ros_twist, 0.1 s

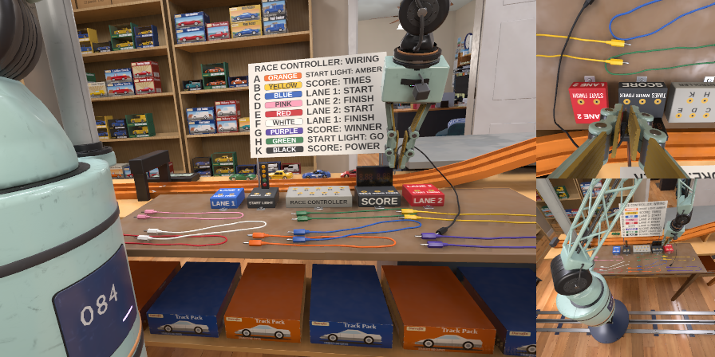R 601 515 134, -3 37 -93, -99 11 8, 11. Base. Camera 414 -307 303, -17 95 -25, 98 16 -7

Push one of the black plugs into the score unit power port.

twist: {linear: {x: -0.018, y: 0.039, z: -0.078}, angular: {x: 0.20, y: -0.24, z: 0.23}}
gripper: {position: 0.000}
cmd_vel: {linear: {x: 0.000, y: 0.000}, angular: {z: 0.00}}
